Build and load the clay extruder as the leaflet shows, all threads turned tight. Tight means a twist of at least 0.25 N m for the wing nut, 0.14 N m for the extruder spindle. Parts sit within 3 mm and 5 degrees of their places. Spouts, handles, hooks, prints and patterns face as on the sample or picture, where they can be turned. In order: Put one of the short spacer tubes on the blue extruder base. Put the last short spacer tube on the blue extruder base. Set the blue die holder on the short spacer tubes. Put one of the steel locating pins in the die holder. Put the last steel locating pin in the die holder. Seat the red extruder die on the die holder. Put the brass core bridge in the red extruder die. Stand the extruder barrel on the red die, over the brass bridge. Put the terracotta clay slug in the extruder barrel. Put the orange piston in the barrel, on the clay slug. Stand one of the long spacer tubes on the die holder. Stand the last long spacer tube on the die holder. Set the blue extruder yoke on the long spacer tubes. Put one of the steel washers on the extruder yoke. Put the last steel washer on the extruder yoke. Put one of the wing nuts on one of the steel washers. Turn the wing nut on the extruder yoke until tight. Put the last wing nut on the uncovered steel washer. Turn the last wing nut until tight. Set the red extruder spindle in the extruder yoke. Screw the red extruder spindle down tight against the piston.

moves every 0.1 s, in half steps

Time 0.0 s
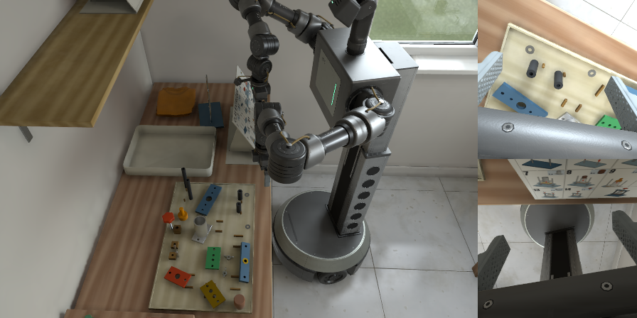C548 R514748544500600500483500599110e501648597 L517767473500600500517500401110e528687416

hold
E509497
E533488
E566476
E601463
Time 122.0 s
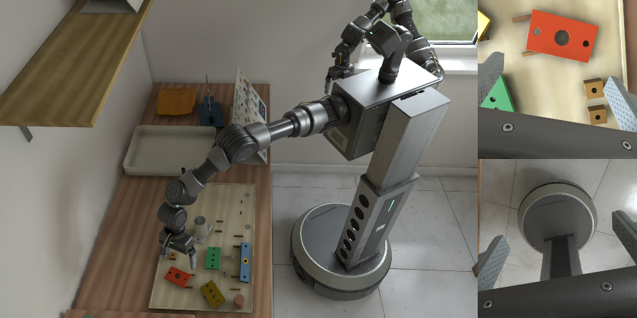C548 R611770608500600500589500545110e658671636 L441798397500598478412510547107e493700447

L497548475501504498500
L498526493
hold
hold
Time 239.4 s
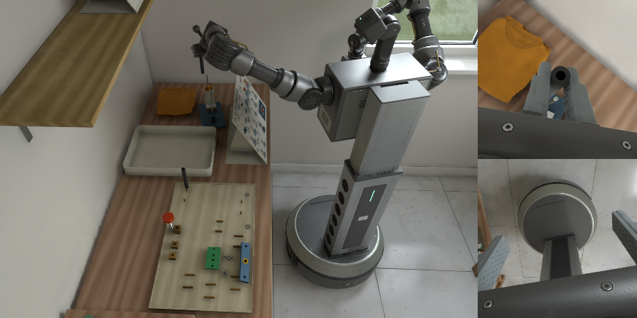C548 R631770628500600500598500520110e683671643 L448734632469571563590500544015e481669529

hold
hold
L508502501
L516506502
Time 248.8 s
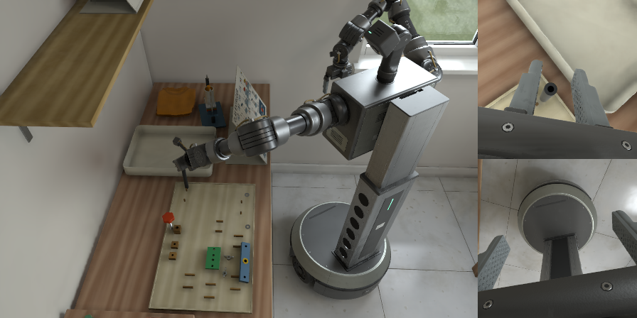C548 R610770610500600500589500546110e656671638 L434774498455571554577500564032e509684437

R501502503
L501498496
hold
hold
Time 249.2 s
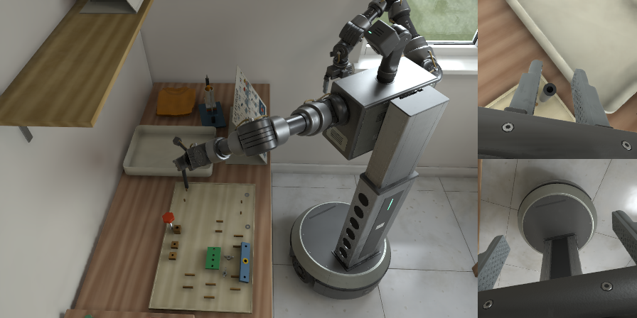C548 R610770610500600500589500546110e656671638 L434774497455571554577500564032e509684437

L499498502500502500500
hold
hold
hold
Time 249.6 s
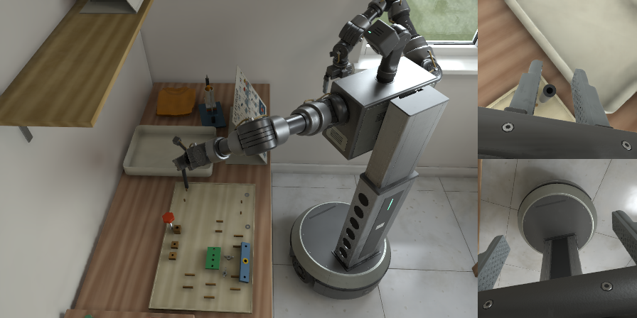C548 R610770610500600500589500546110e656671638 L434774498455571555577500563032e509684437

L501512498
L501528496
L502542494
L502550494
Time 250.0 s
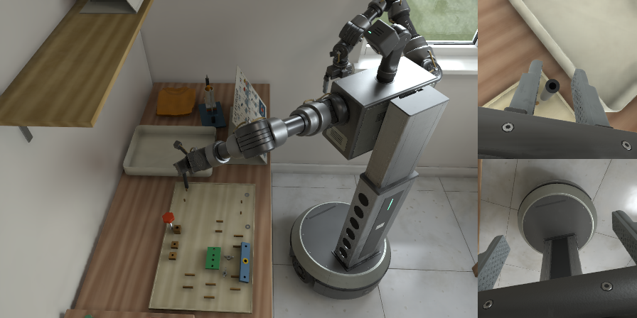C548 R610770610500600500589500546110e656671638 L434780497456571555577500563032e507686437

L501552496
L501550498
L500540500
L500526500
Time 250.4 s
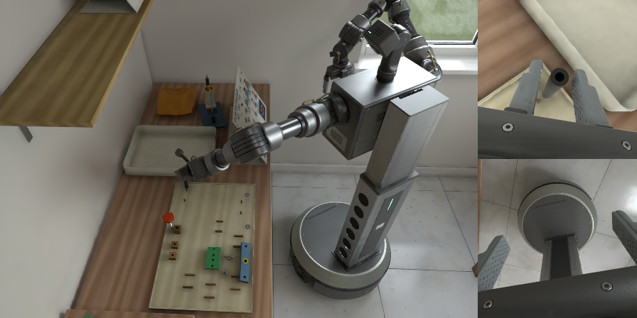C548 R610770610500600500589500546110e656671638 L434789497456571555577500563032e503692438

L500512500
hold
hold
hold
L502498501500500500497
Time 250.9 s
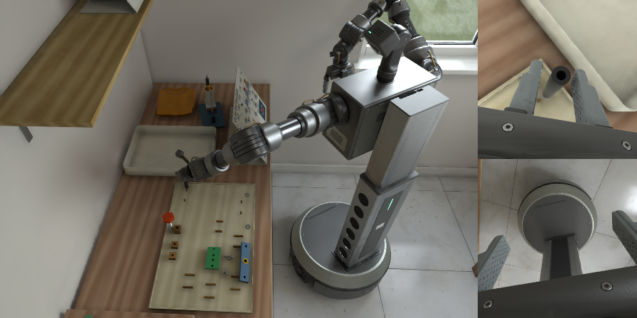C548 R610770610500600500589500546110e656671638 L434790497455571555577500563032e502693438

L500500500500500500497
L500500500
L500500500500500500497
hold
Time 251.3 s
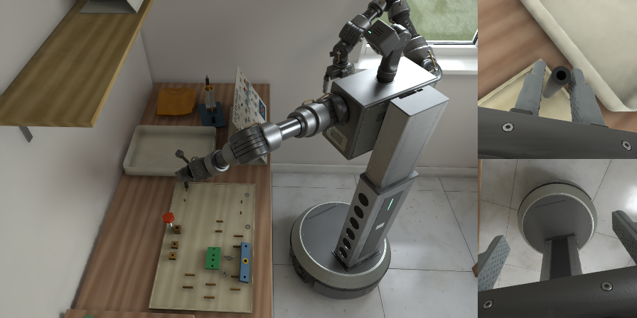C548 R610770610500600500589500546110e656671638 L434790497455571555577500563026e502693439

L500498500500500500497
hold
L502500501500500500497
L502500501
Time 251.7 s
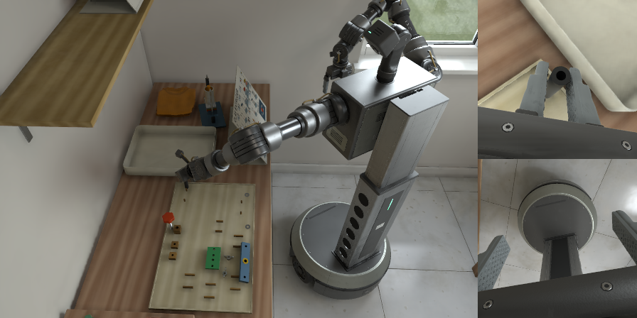C548 R610770610500600500589500546110e656671638 L434790497455571555577500563020e503693438

L500500500500500500497
hold
L500500500500500500497
hold
L502500501500500500497
hold
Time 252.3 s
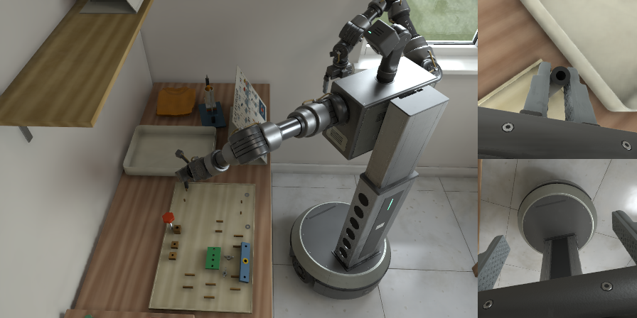C548 R610770610500600500589500546110e656671638 L434790497455571555577500563016e502693439

L500500500500500500497
L500500500500500500497
L500500500500500500497
L500500500500500500497
L500500500500500500497
L500500500500500500497
L500496500500500500497
L502484501500500500497
L502466505500500500497
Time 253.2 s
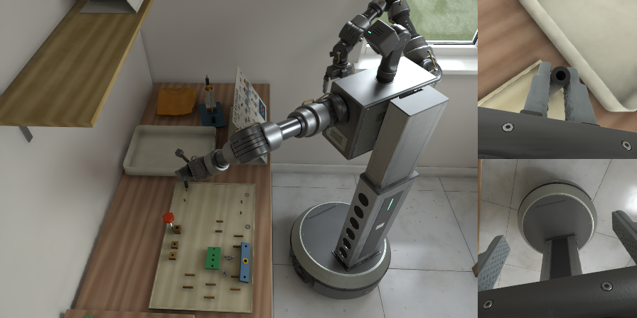C548 R610770610500600500589500546110e656671638 L434789497455571555577500563016e503693438

L506440522500504500497
L509422542500506500497
L513412565498510499500
L518416580498514499497
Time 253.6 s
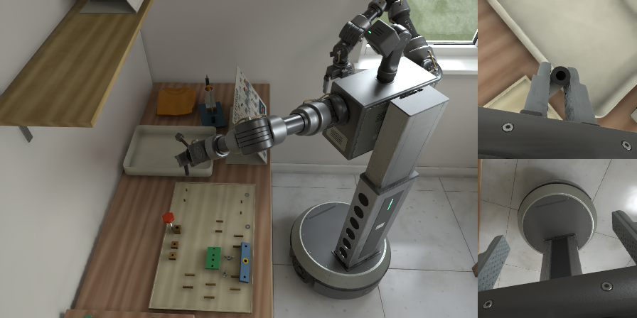C548 R610770610500600500589500546110e656671638 L436773506458571556580500560016e506685439

L519420594498516499497
L521428599500514500497
L520432601500514500497
L520436602500514500497
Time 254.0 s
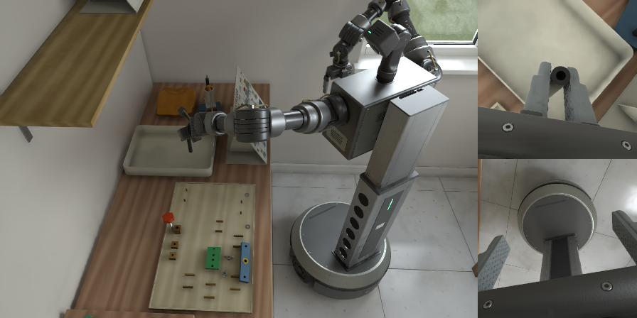C548 R610770610500600500589500546110e656671638 L440759526464572560586501551016e505678444

L521440605501516498497
L522442608501516498497
L522446608500514500497
L523448610502514501497
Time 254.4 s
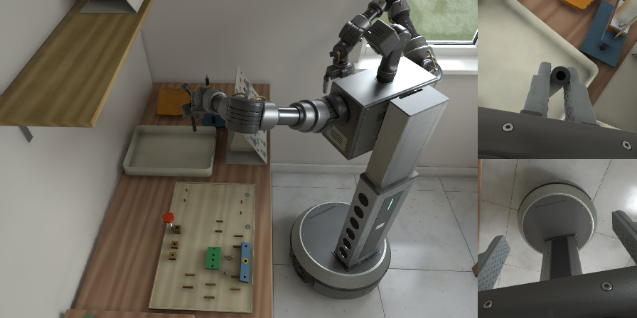C548 R610770610500600500589500546110e656671638 L444748547471572562591500542016e499676453

L524448613502514501497
L524450613502516501497
L522454612502514501497
L524456613502514501497
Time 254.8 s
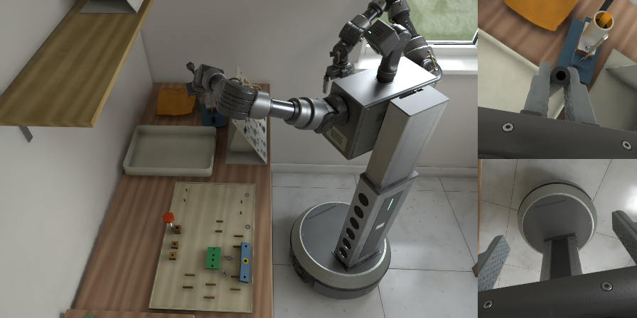C548 R610770610500600500589500546110e656671638 L449739569477572565594500533016e493673467

L523458617502514501497
L525462617502516501497
L525472617502516501497
L525480611504514501500
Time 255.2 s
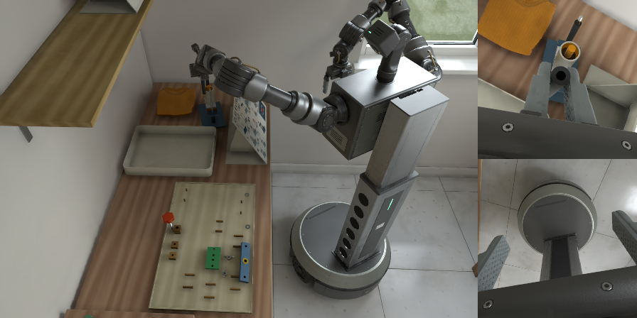C548 R610770610500600500589500546110e656671638 L454733593484572568597500523016e491667487

L518498585504510501497
L512508552504508501497
L503508520
hold
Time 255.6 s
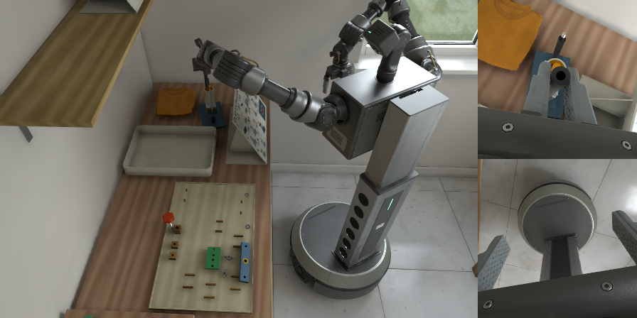C548 R610770610500600500589500546110e656671638 L456734602487571569598500519016e490666498

hold
hold
L502500501
L504502501
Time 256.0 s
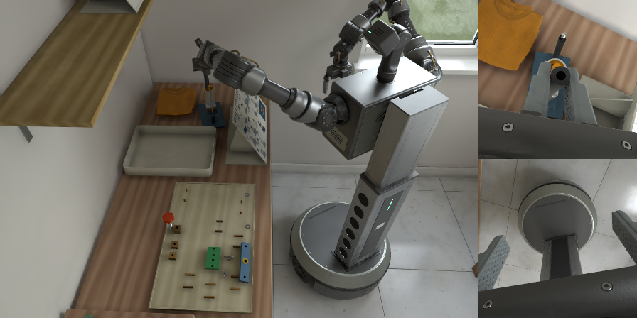C548 R610770610500600500589500546110e656671638 L456734602487571569598500519016e490667497

L510506502500500500497
L516508504500500500497
L519508505500500500497
L515508506500500500497
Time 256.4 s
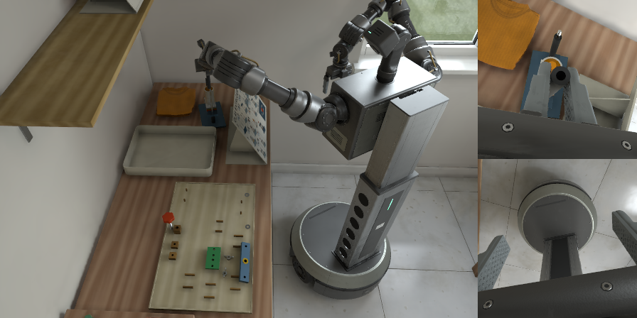C548 R610770610500600500589500546110e656671638 L459735603487571569598500519016e490666498

L509508504500500500497
L502508501500500500497
L500510500500500500497
L501510498500500500497
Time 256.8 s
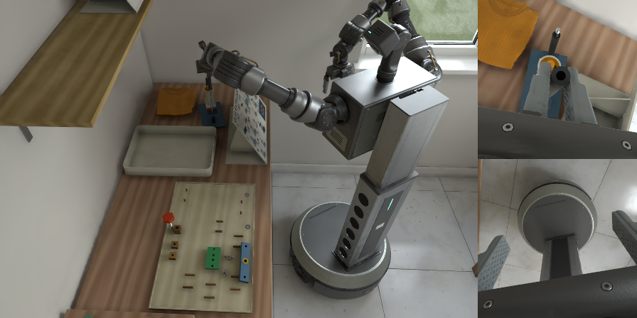C548 R610770610500600500589500546110e656671638 L459738603487571569598500519016e490667499

L501510498500500500497
L500506500500500500497
L500504500500500500497
L500500500500500500497
L503500499500500500497
